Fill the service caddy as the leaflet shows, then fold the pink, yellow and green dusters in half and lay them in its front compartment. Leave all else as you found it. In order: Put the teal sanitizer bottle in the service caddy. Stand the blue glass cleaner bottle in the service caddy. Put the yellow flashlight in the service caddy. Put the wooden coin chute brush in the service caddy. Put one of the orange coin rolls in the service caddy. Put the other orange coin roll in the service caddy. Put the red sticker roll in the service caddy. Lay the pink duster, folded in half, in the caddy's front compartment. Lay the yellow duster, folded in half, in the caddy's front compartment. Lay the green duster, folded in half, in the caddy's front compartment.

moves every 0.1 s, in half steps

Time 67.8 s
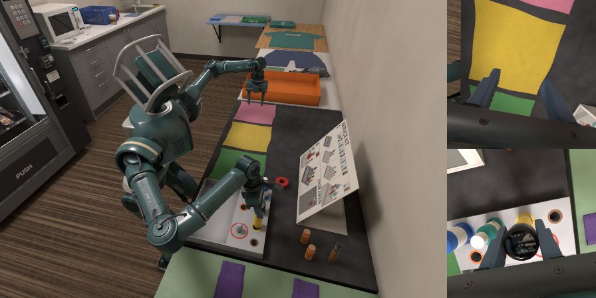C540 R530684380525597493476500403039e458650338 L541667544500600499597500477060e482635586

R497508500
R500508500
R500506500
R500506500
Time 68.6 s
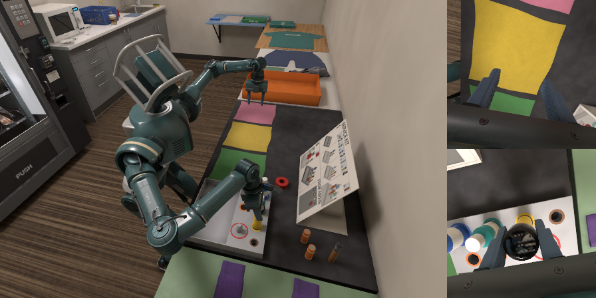C540 R529688380525597494476500403039e457651338 L541667544500600500597500477060e482635586

R500510500
R500512500
R500514500
R500514500
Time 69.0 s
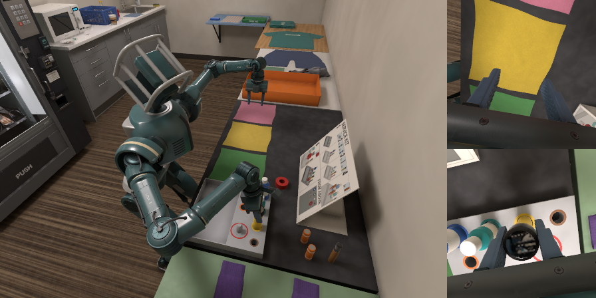C540 R529691380525597494476500403039e457653338 L541667544500600500597500477060e482635586

R500514500
R500514500
R500514500
R500512500
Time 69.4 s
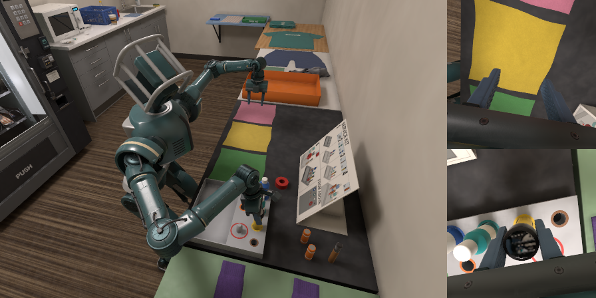C540 R530694380525597494476500403039e457654338 L541667544500600500597500477060e482635586

R500510500
hold
hold
R500502500500500500523
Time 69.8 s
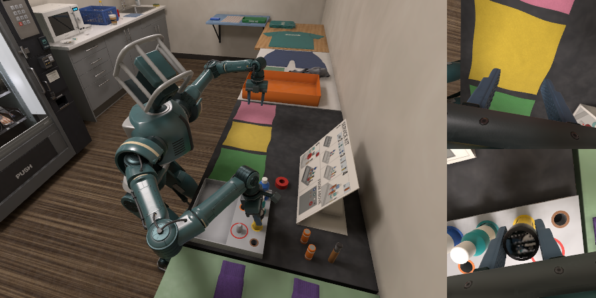C540 R530695380525597494476500403039e456654338 L541667544500600500597500477060e482635586

hold
hold
hold
hold
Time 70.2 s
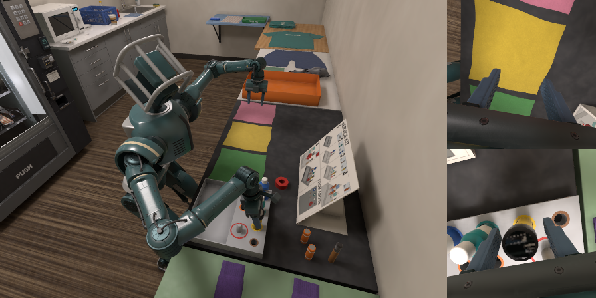C540 R530696380525597494476500403062e456654338 L541667544500600500597500477060e482635586

hold
hold
hold
hold
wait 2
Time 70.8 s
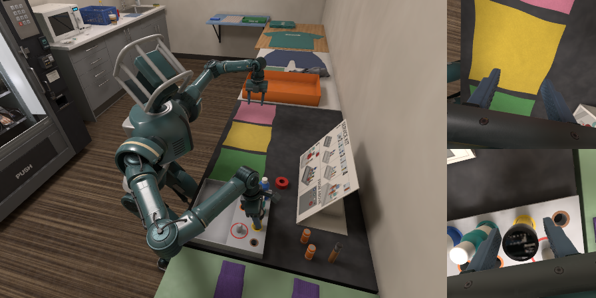C540 R530696380525597494476500403062e456654338 L541667544500600500597500477060e482635586

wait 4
R499498502
R499492502
R499486502
R497478500
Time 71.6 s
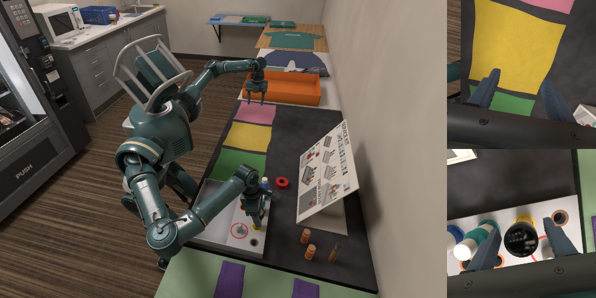C540 R529694380525597494476500403062e457654338 L541667544500600500597500477060e482635586

R497472500
R497464500
R497456500
R500448500
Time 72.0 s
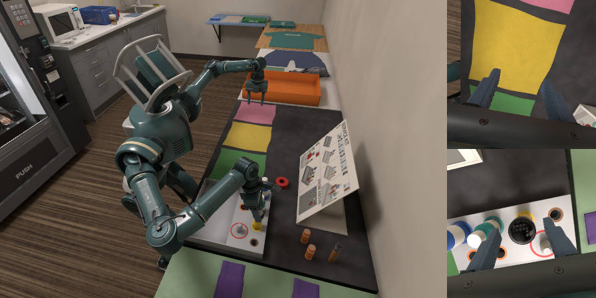C540 R529686380525597494476500403062e457651338 L541667544500600500597500477060e482635586

R503442500
R507442498
R513446492
R530462483499502494500
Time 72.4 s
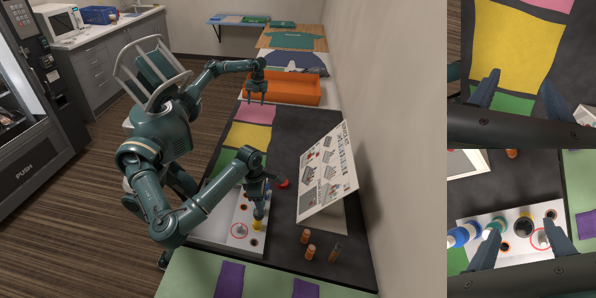C540 R531672379526596493476500403062e460646340 L541667544500600500597500477060e482635586

R546480475497504490497
R553494470497506488500
R556502469495506486497
R554504468495506486500e508494506
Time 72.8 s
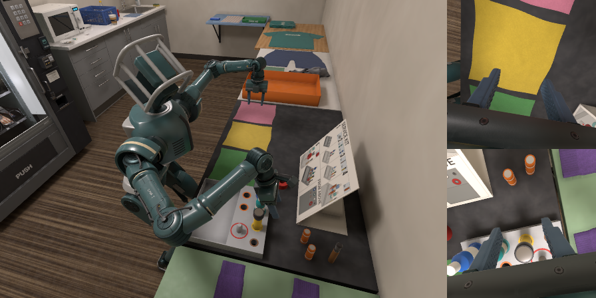C540 R543672372534594490472499404057e463645341 L541667544500600500597500477060e482635586

R556504469497506488500e510494507
R556502469497506488500e517504510
R553504470497506488500e517506510
R554506468497506488500
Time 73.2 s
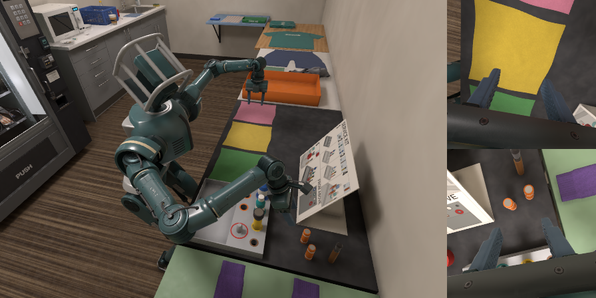C540 R553672366540590486468500405057e466645343 L541667544500600500597500477060e482634587

R554504468495506486496
R553504470494504488500
R553506470496504489500
R553512472497506490500
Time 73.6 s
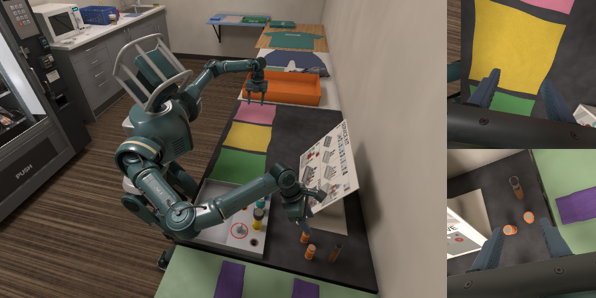C540 R565673359547586482465499406053e470646346 L541667544500600500597500477060e482635587

R551522476499504492500
R546532482499502494500
R540540487
R533540492
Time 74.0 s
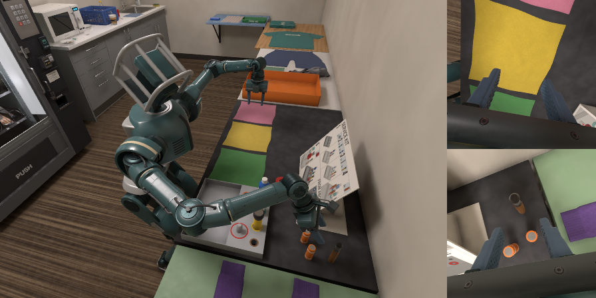C540 R576681355550584480463500407053e475649351 L541667544500600500597500477060e482635587

R529536494
R524528495
R519524494
R515516496
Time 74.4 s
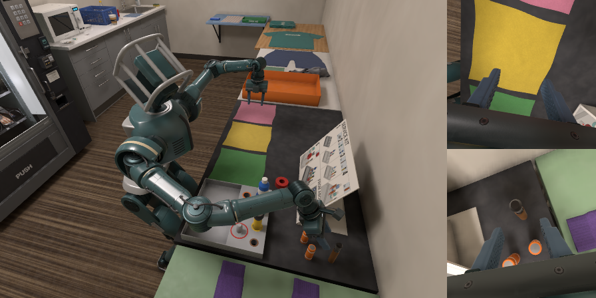C540 R581687354550584480463500407053e479651355 L541667544500600500597500477060e482635587

R510512497
hold
hold
hold
hold
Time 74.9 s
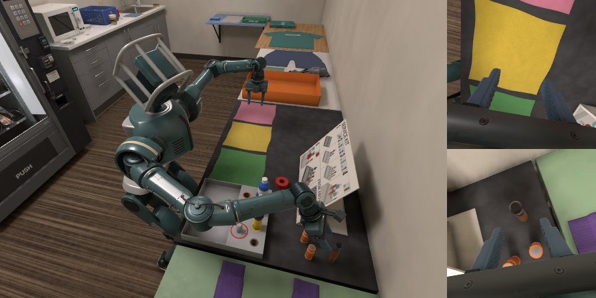C540 R582688353550584480463500407053e480652356 L541667544500600500597500477060e482635587

R504506501
R508512499500500500496
R512520497
R516524495500500500497
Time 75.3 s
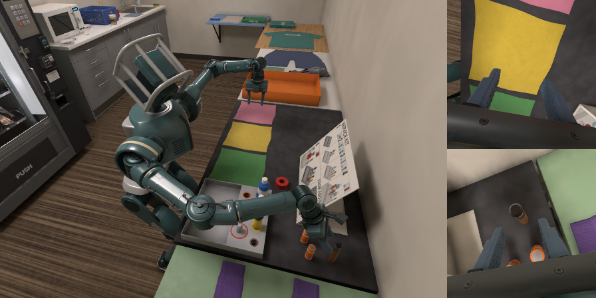C540 R584690353550584480463500407049e481653357 L541667544500600500597500477060e482635587

R518530496
R521534496
R523538492
R523536492
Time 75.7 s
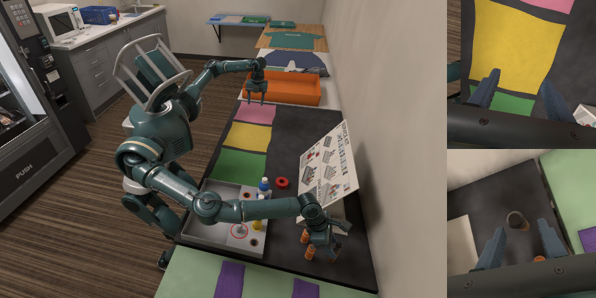C540 R589699351550584480463500407046e485655363 L541667544500600500597500477060e482635587

R519532494
R515526494
R512518494
R508512496
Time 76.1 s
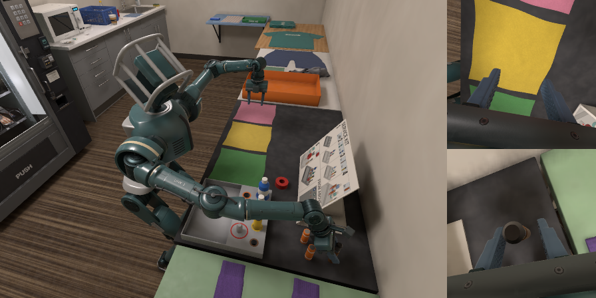C540 R592704350550584480463500407046e489657370 L541667544500600500597500477060e482635587

hold
hold
R500500500
hold
R500500500500500500496
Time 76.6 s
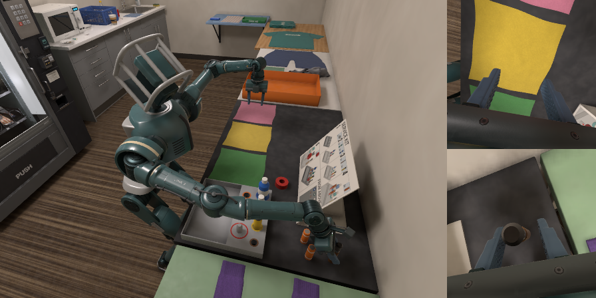C540 R592704350550584480463500407046e490657371 L541667544500600500597500477060e482635587

hold
R500500500500500500496
hold
R500500500500500500496
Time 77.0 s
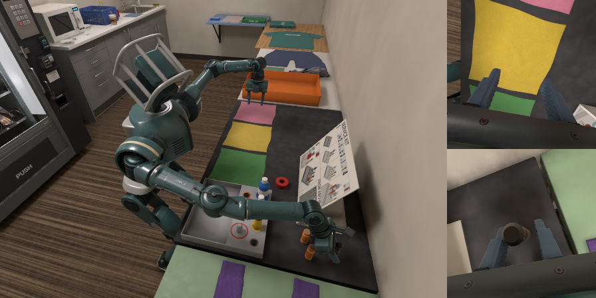C540 R592704350550584480463500407038e490657371 L541667544500600500597500477060e482635587

hold
R500500500500500500496
hold
R500500500500500500496
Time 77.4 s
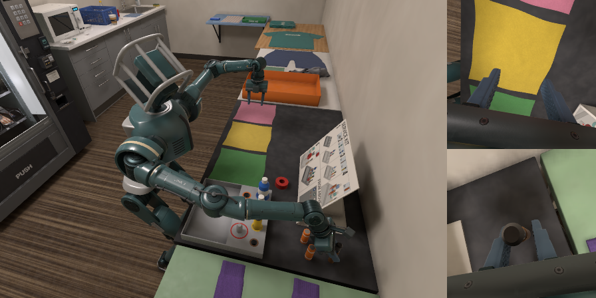C540 R592704350550584480463500407030e490657371 L541667544500600500597500477060e482635587

hold
R500500500500500500496
hold
R500500500500500500496
